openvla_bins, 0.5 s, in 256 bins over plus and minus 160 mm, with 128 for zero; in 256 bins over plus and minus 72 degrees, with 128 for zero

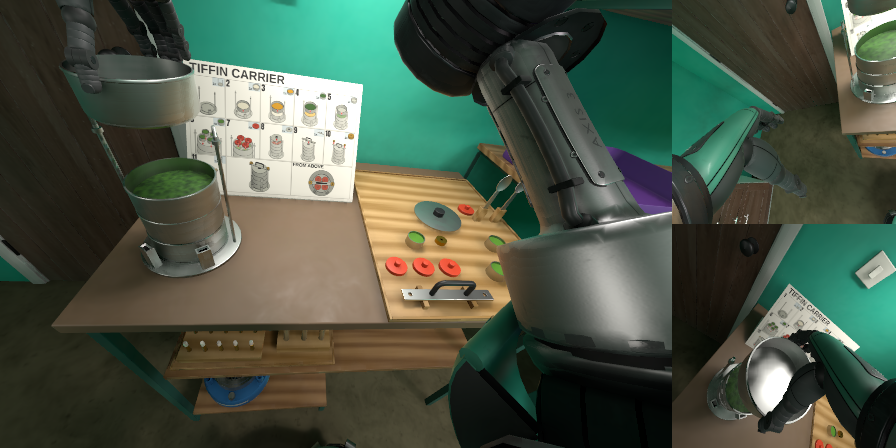R -250 -186 295, -14 74 65, -7 -66 74, 96, tips 17 -23 117, 21 115 119, 4 114 122, -12 110 120, -29 105 102. L -415 25 101, -15 74 66, 56 61 -56, 96, tips 15 12 123, 21 -106 124, 4 -106 125, -13 -107 122, -28 -104 102. Base. Head -35 29. Camera 392, 15 -74 -66

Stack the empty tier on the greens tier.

124 150 149 128 128 128 255 128 128 128 128 128 128 128 128 128 128 128 128 128 128 128 128 128 128 128 128 128 255 128 128 128 128 128 128 128 128 128 128 128 128 128 128 128 128 128 128 128 128
